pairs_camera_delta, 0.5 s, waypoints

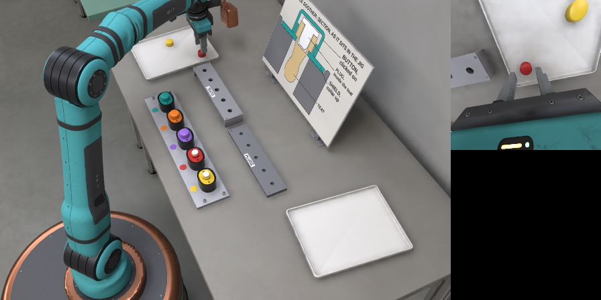R -82 -353 1716, 5 63 78, -40 -70 59, 40. Camera 2003, -4 -63 -78

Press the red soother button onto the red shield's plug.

position x=+0 y=+16 z=+21
